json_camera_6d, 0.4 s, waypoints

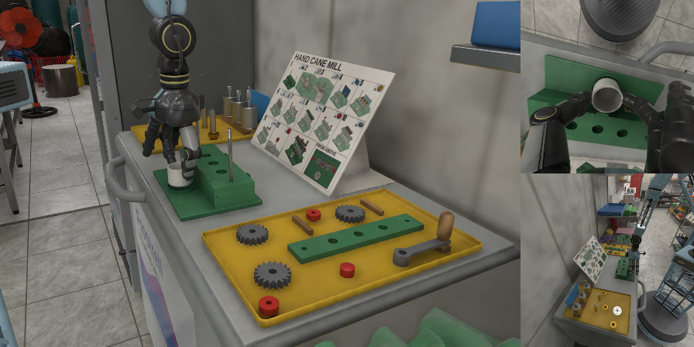R -181 -21 950, -3 91 42, -60 -35 72, 48, tips 0 -37 175, 30 109 170, 0 34 178, -30 108 170. Base. Camera 1286, 0 -92 -39
{"arm": {"position": [-0.181, -0.021, 0.950], "rotation": [-0.800, 0.230, -0.554, -0.600, -0.352, 0.719], "gripper": 0.048, "thumb": [0.000, -0.037, 0.175], "index": [0.030, 0.109, 0.170], "middle": [0.000, 0.034, 0.178], "ring": [-0.030, 0.108, 0.170]}, "base": [0.000, 0.000, 0.000]}

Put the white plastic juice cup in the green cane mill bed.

{"arm": {"position": [-0.181, -0.013, 0.954], "rotation": [-0.800, 0.230, -0.555, -0.600, -0.352, 0.719], "gripper": 0.033, "thumb": [0.000, -0.024, 0.173], "index": [0.030, 0.109, 0.170], "middle": [0.000, 0.014, 0.172], "ring": [-0.030, 0.109, 0.169]}, "base": [0.000, 0.000, 0.000]}
